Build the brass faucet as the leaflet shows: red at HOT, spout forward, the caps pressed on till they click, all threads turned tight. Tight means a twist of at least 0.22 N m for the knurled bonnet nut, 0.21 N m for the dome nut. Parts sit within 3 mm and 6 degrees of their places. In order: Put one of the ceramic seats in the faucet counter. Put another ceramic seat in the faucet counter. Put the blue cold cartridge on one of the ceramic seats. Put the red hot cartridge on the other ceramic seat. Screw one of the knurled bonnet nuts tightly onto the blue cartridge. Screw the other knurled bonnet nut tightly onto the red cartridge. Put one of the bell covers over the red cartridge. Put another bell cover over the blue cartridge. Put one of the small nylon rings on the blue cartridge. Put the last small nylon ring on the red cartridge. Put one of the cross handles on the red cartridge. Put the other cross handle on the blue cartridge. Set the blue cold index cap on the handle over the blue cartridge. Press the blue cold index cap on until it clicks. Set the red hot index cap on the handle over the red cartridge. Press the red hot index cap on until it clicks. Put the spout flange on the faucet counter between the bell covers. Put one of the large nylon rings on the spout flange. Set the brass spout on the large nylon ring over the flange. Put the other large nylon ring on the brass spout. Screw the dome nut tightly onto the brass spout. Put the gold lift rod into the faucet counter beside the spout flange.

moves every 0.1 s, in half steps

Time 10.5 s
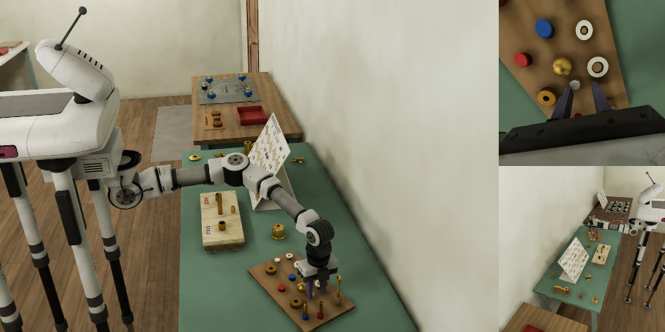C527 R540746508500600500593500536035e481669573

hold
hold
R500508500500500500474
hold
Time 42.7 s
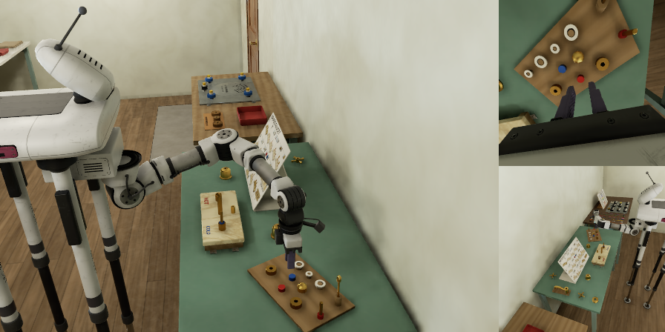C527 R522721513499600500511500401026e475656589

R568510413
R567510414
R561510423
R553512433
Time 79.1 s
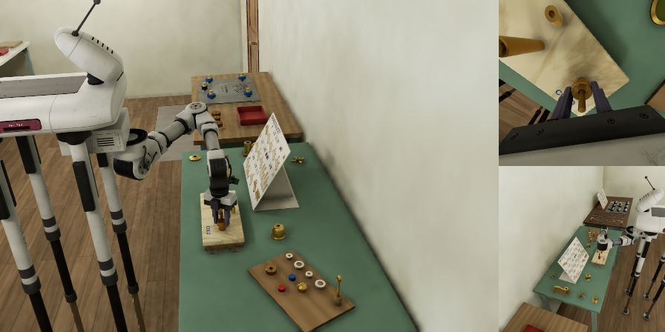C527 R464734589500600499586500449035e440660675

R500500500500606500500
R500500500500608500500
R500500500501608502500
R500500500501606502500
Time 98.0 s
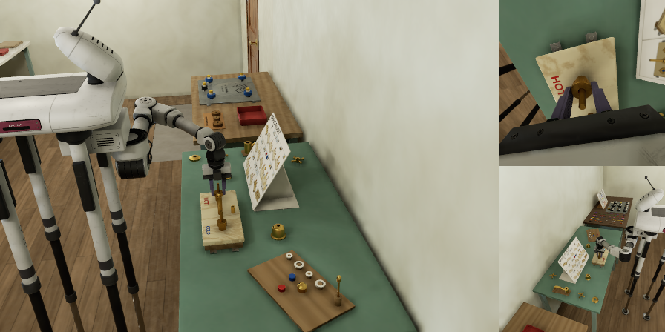C527 R459733638501600498600499501035e386658691

R501504504503610498500e500516503
R501504504503612498500
R501504504500612497500
R501504504500612497500
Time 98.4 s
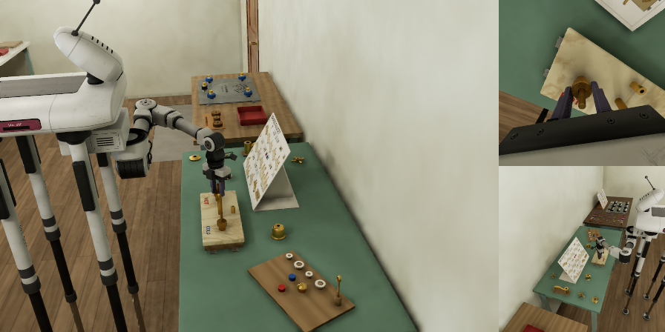C527 R459733639501600498570498428035e386661692

R502504503502612499500
R502504503502612499500
R502504503500612497500e496514501
R502504503502612499500
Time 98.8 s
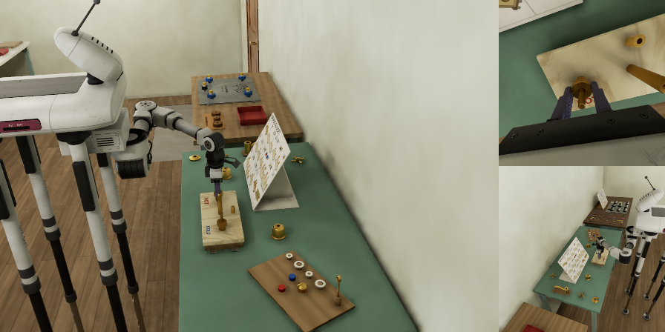C527 R459733639501600498496498400035e386663692

R502504503502606499512
R503504500502570499500
R502504499502524499500
R502502499500468500500
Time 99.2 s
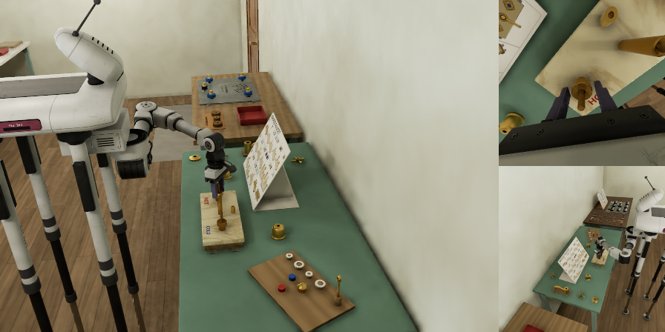C527 R459733639501600499461499408047e386664692

R500500500500422500500
R500500500500400500500e500498500
R500500500500396500500
R500500500500396500500
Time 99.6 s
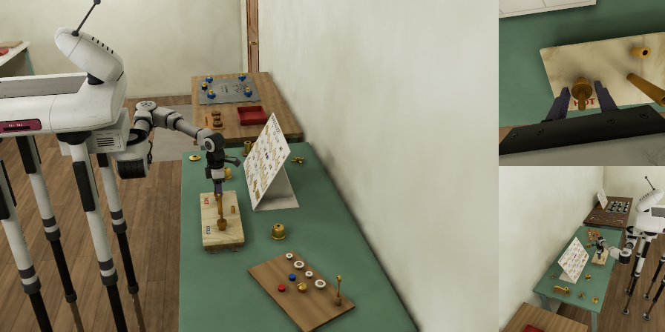C527 R459733639501600499531499405047e386663692

R500500500500396500500
R502500499499396498500
R500500500499396498500
R500500500498396501500
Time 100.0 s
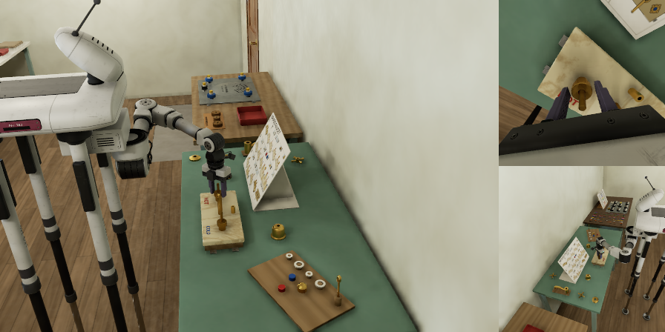C527 R459733639501600499589498454047e386661691

R500500500498396501500
R500500500498396501500
R500500500500396500500e500498500
R500500500500396500500
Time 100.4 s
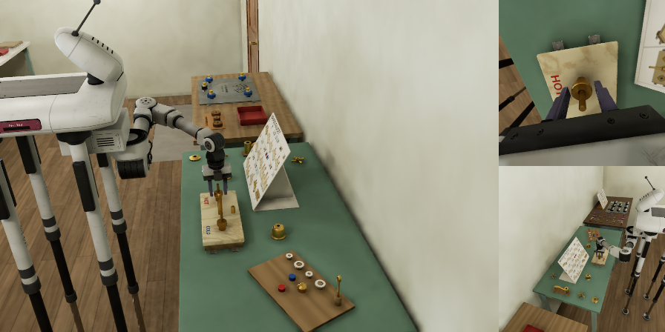C527 R459733639501600499596499529047e386659691

R500500500500396500500
R500500500498396501500
R500500500498396501500
R500500500500396500500
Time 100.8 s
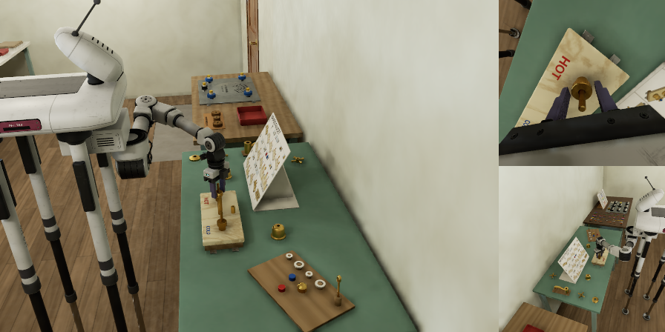C527 R459733639501600498557501582047e386657691

R500500500500396500500
R500500500500396500500
R500500500500396500500
R500500500500396500500
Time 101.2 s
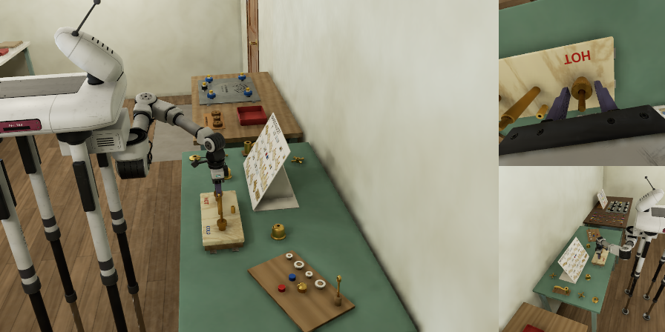C527 R459733639501600499474501597047e387653690

R500500500500396500500
R500500500500396500500
R500500500499396498500
R500500500497396500500e498492497
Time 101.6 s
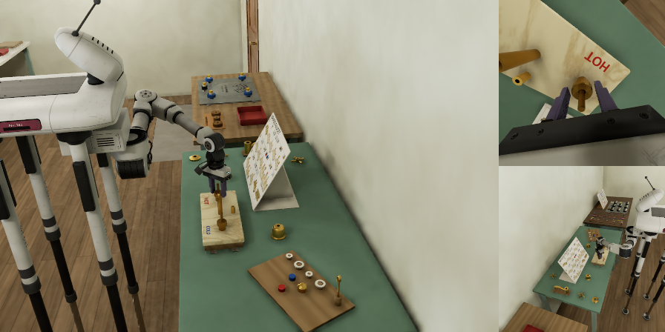C527 R459733639502600499414502551047e387650689

R500500500498396501500
R500500500500396500500
R500500500500396500477
R500498500498396501500
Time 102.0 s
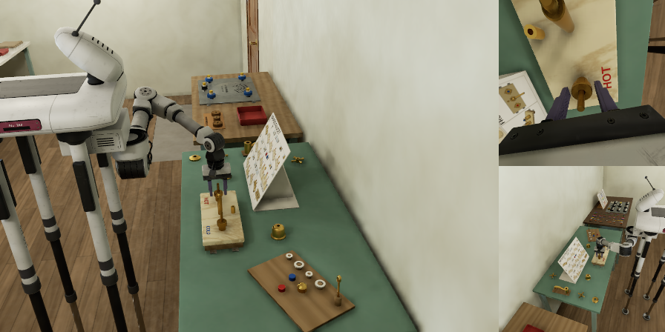C527 R459733639501600499403501477047e387647688

R500498500498404501500e502488496
R500500500500440500500
R500502500500478500500
R500502500500496500500
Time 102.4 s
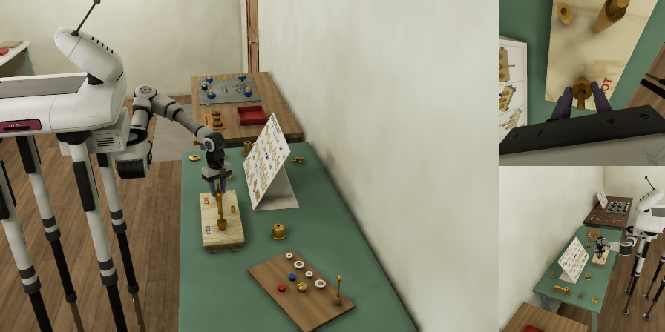C527 R459733639501600498418500443035e388645687

hold
hold
hold
R502502499500546500500
R500502500500592500500
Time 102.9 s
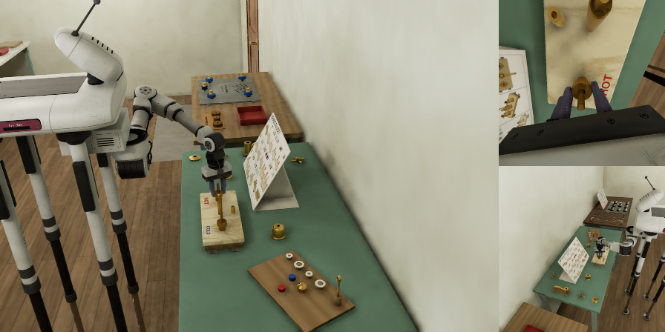C527 R459733639501600498412500453035e388645688

R500502500502610499500
R500502500502612499500
R500502500502614499500
R500502500502614499500e496524508
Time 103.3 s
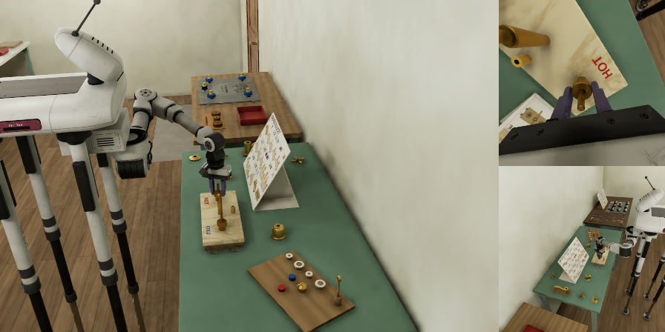C527 R459733639501600499405501532035e387649689

R500502500500612500500
R500502500500612500500
R500502500500612500500
R500502500500612500500
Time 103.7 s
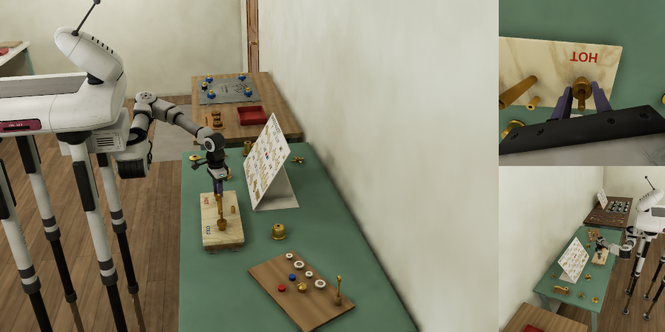C527 R459733639501600499469502595035e387653690

R500502500502612499500
R500502500502612499500
R500502500500612500500e496520505
R500502500500612500500
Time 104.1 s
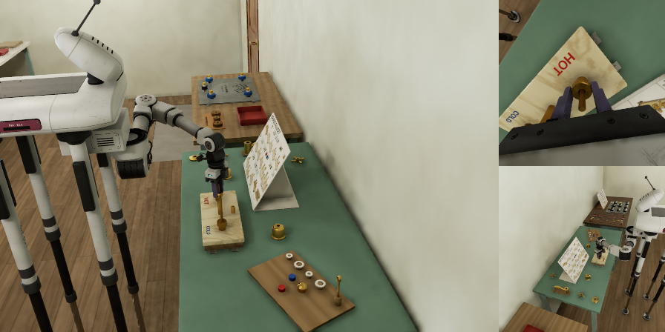C527 R459733639501600498549501587035e387656690

R500502500502612499500
R500502500502612499500
R500502500502610499500
R500502500502610499500
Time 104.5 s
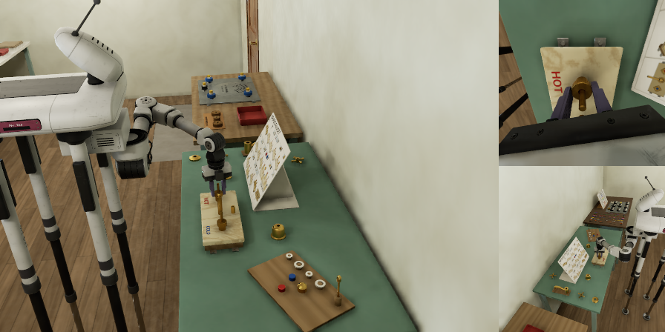C527 R459733639501600499597500524035e386658691

R500502500502612499500
R500502500500612497500
R500502500499610498500e497520502
R500502500500610500500
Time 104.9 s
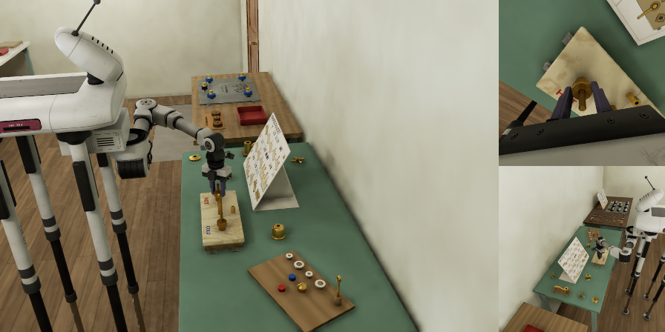C527 R459733639501600499589499454035e386660691

R500502500500612500500
R500502500500612500500
R500502500502610499500
R500502500500610497500
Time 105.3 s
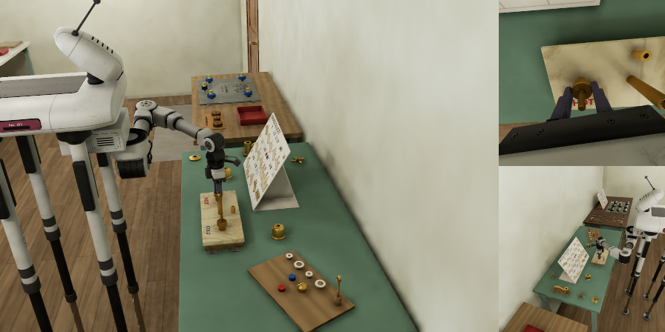C527 R459733639501600499517499401035e386662692

R500502500500612500500
R500502500500604500511e498514501
R500502500500568500500
R500502500500524500500
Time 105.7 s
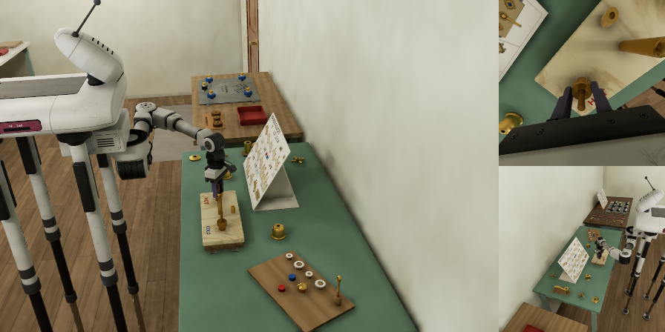C527 R459733639501600498459499409035e386664692

R500502500500464500500
R500500500500416500500
R500500500500394500500
R500500500500390500500
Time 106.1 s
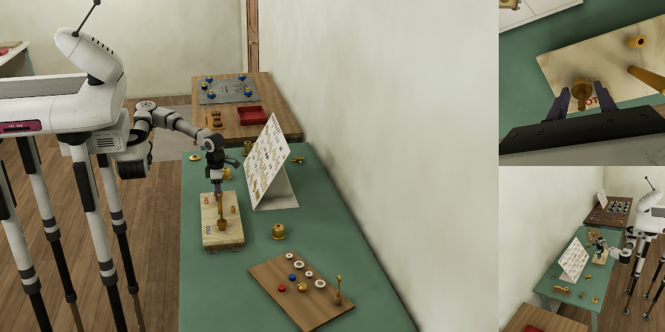C527 R459734639501600499506499400046e386663692

R500500500498390501500
R500500500498392501500e498496501
R500500500500392500500
R500500500500390500500
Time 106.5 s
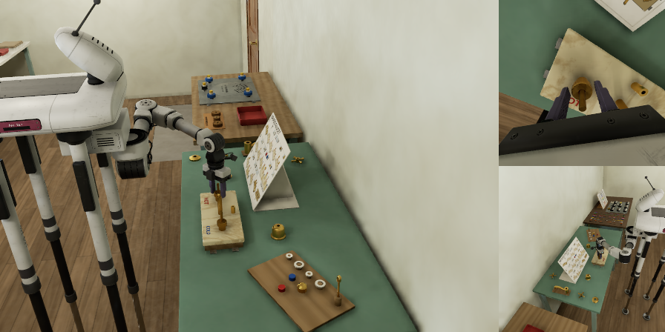C527 R459734639501600499576498435046e386661692

R500500500500390500500
R500500500498390501500
R502500499498392501500
R500500500500392500500
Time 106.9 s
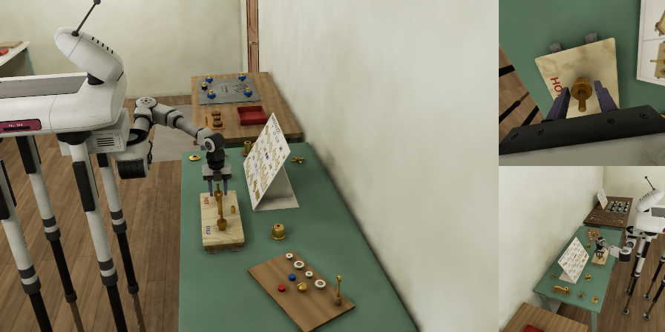C527 R459734639501600499598499520046e386659691

R500500500500390500500e502496499
R500500500500390500500
R500500500499390498500
R500500500499390498500
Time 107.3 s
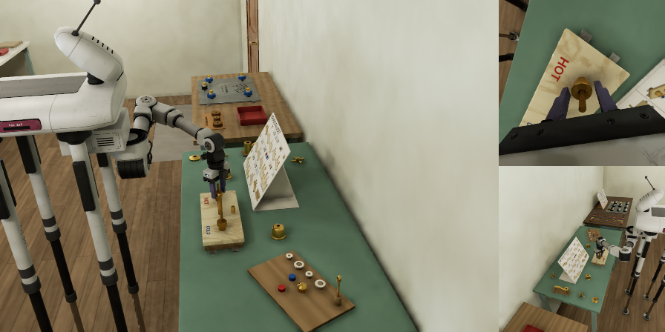C527 R459734639502600499552500585046e386657691

R500500500498392501500
R500500500498392501500
R500500500500390500500
R500498500500390500500
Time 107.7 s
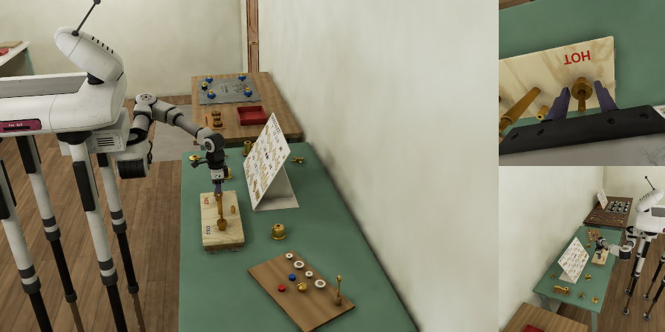C527 R459734639501600499474501597046e387654690

R500500500500392500500
R500500500498392501500
R500500500498390501500
R500500500500390500477e500490497
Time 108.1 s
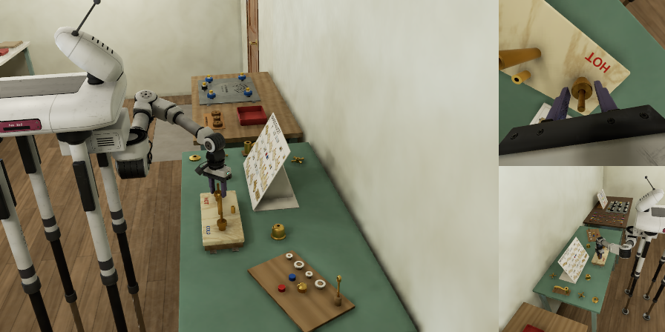C527 R459734639501600499412501548046e387651689

R500500500500390500500
R500500500500398500500
R500500500500436500500
R500500500500476500500
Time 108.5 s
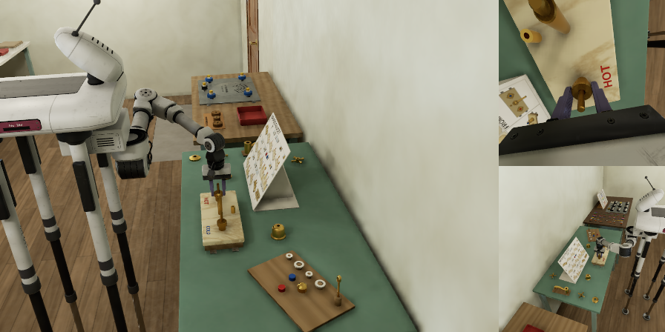C527 R459734639501600499400501491035e388648689

hold
hold
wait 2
R500500500500546500500
R500500500500590500500
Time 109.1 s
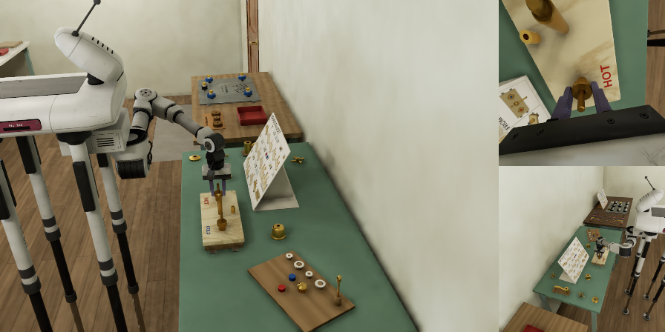C527 R459734639501600499400501503035e387649689

R500500500500608500500
R500500500500608500500
R500500500502610499500
R500500500502610499500
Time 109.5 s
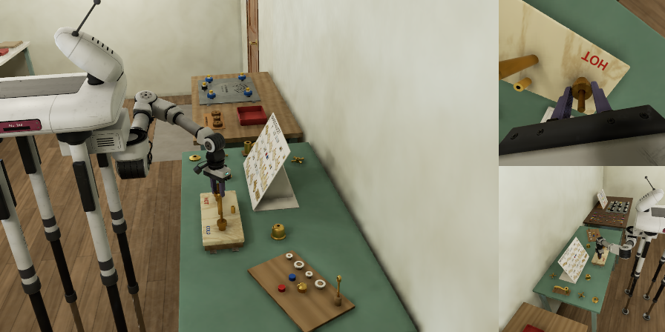C527 R459734639501600499433501574035e387652689

R500500500500608500500e495518506
R500500500500608500500
R500500500500610500500
R500500500500610500500
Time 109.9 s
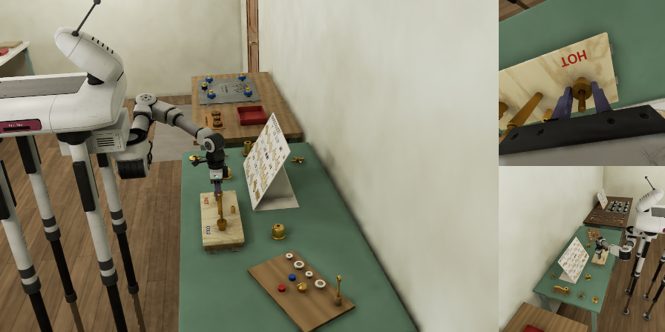C527 R459734639501600499507501600035e387655690

R500500500500610500500
R500500500502608499500
R500500500502608499500
R500500500502610499500e500518503
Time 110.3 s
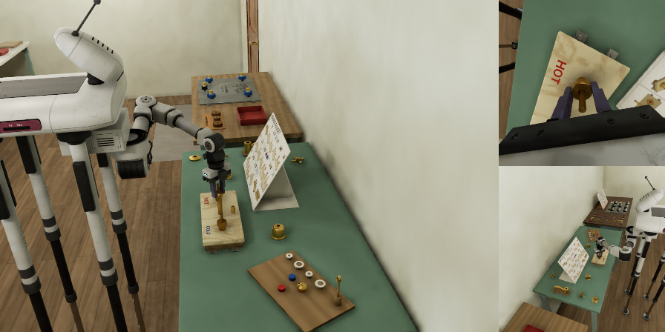C527 R459734639501600498577500564035e386657691

R500500500502610499500
R500500500502610499500
R500500500500608497500
R500500500500608497500
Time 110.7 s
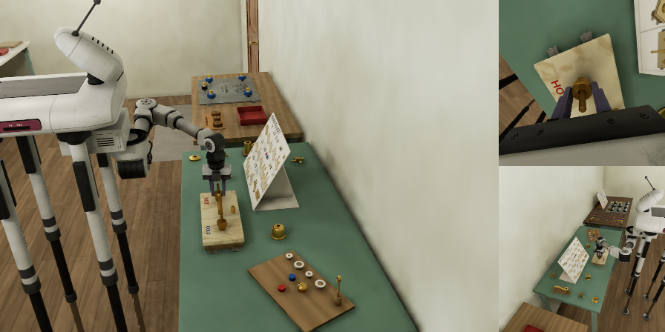C527 R459734639500600498599499489035e386660691

R500500500500610497500
R500500500500610497500
R500500500500610497500
R500500500500608497500
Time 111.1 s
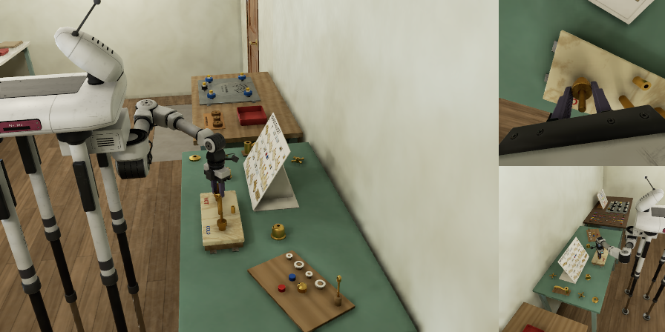C527 R459734639500600499560499420035e386661692

R500500500500608497500
R500500500499610498500
R500500500499610498500
R500500500500602500512e495514503
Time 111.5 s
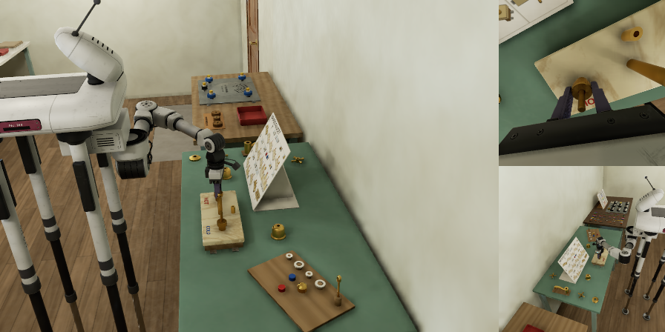C527 R459734639501600499484499401034e386663692

R500500500500568500500
R500500500500522500500
R500500500500464500500
R500500500500416500500
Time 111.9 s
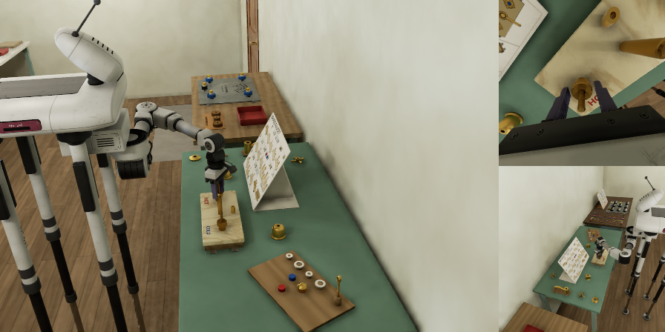C527 R459734639501600499459499409046e386664692

R500500500500394500500
R500500500500390500500
R500500500499390498500
R500500500499392498500
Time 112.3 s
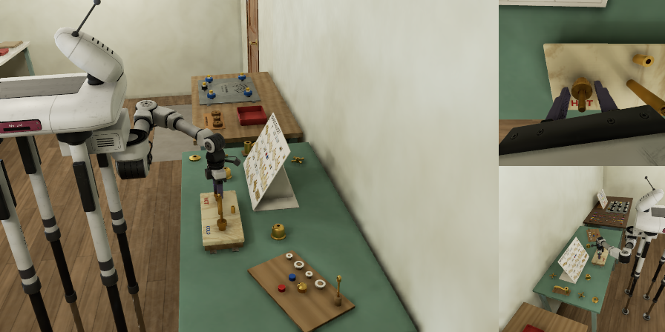C527 R459734639501600499544498410047e386662692

R500500500498392501500e498498501
R500500500498390501500
R500500500498390501500
R500500500500390500500
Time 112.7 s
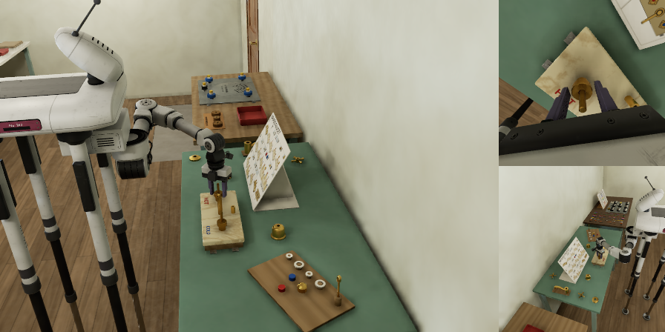C527 R459734639501600499595499469047e386661691

R500500500500390500500
R500500500500392500500
R500500500498392501500e500496500
R500500500498390501500
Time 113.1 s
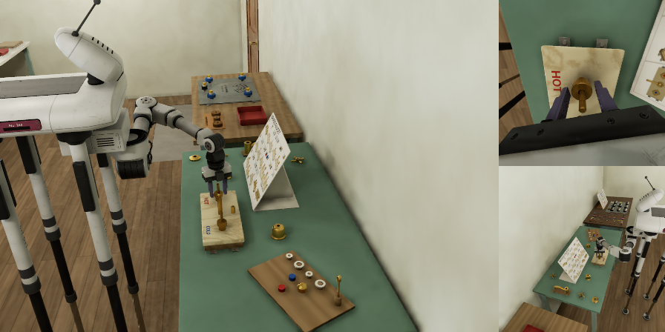C527 R459734639501600499588500548047e386658691

R500500500500390500500
R500500500500390500500
R499500498499392498500
R500500500500392500500
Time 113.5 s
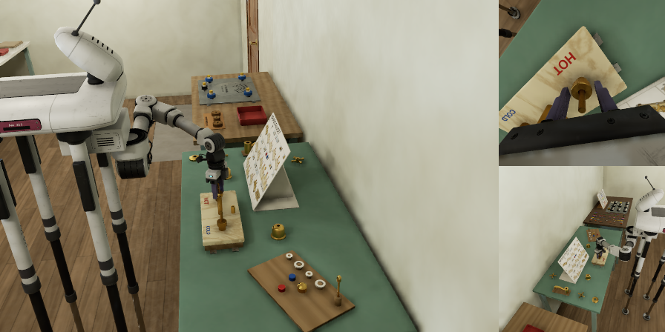C527 R459734639501600499526501597047e386656691

R500500500498390501500
R502500499498390501500e502494499
R500500500500390500500
R500500500500392500500
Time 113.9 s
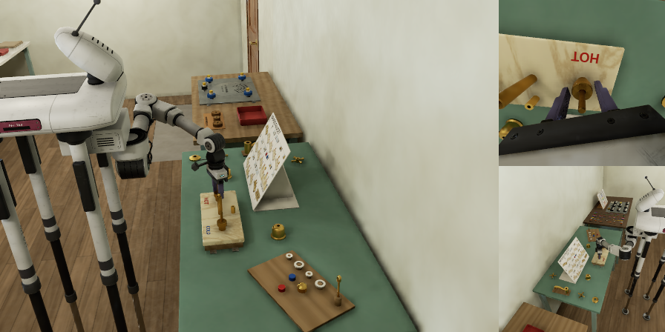C527 R459734639501600498448502585047e387654690

R500500500500392500500
R500500500500390500477
R500500500500390500500
R500500500498398501500
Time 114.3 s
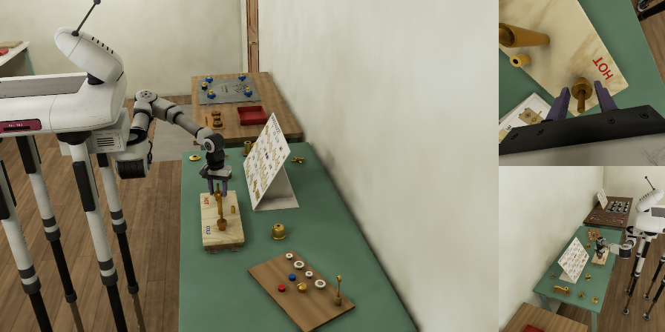C527 R459734639501600499402501521047e387650689

R500500500498436501500
R500500500500476500500
hold
hold
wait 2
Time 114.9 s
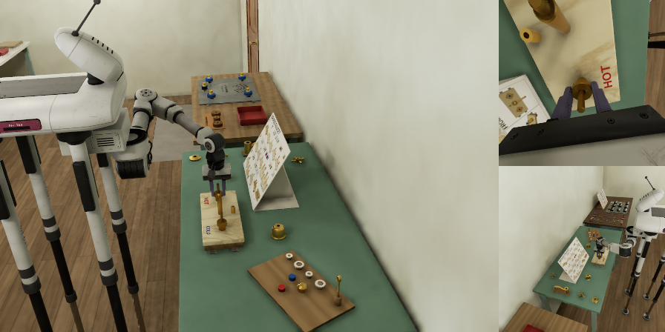C527 R459734639501600499400501492034e388649689

R500500500500544500500e498514504
R500500500502588499500
R500500500502604499500
R500500500502604499500
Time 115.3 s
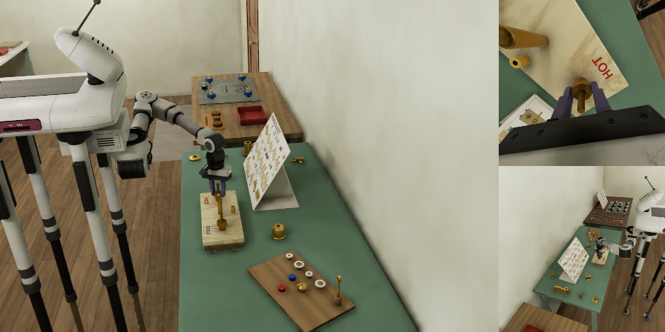C527 R459734639501600499409501542034e387651689

R500500500502604499500
R500500500502604499500
R500500500500606500500
R500500500500606500500
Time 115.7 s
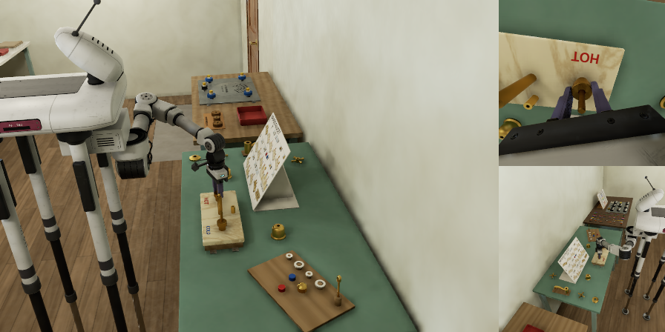C527 R459734639501600499464501593034e387654690

R500500500502604499500e496520505
R500500500500604497500
R500500500500606500500
R500500500500606500500
